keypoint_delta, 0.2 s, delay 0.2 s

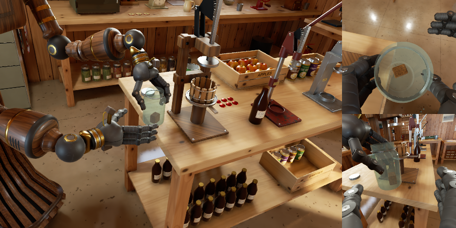R -57 525 704, 69 9 72, 72 0 -69, 126, tips 0 -74 145, 23 73 147, 0 73 147, -23 73 147. L -7 513 813, 39 74 -55, -82 0 -58, 72, tips 0 48 144, 23 -36 146, 0 -41 146, -23 -38 146. Camera 694, 6 56 82, 100 -10 0

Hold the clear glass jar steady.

R499500499t500500500i500500500m500500500r500500500 L513496474502499506482499480t500470495i500516497m500516498r500519497
